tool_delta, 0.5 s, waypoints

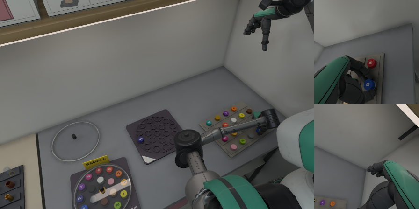R 355 397 689, 0 100 0, -24 0 97, 96, tips 15 -12 123, 21 106 124, 4 106 125, -13 107 122, -28 104 102. L 461 792 557, -1 100 0, -43 0 -90, 21, tips 15 -28 124, 24 -64 126, 7 -65 126, -10 -40 66, -22 -39 59. Base. Camera 821, -2 73 68, 100 3 0

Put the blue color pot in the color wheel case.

R500500500 L485510473501500501482t501485496i499510497m499511497r500500495l501500497 B500500500
